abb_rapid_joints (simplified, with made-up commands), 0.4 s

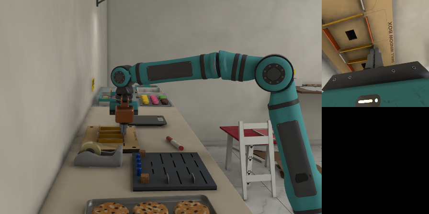R joints 45 13 87 0 80 -117, 577 -516 35, 1 0 -100, -95 30 -1, 2. Base. Camera 999 682 404, -43 -88 -20, -90 43 3
MoveAbsJ [45.0,13.0,86.6,0.2,79.7,-117.5], v10, fine, tool0;
g_MoveTo 1.7;
Set_base [0.0,0.0,0.0];

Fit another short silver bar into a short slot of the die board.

MoveAbsJ [45.0,13.4,87.9,0.2,78.5,-117.4], v30, fine, tool0;
g_MoveTo 0.0;
Set_base [-0.1,0.2,0.0];
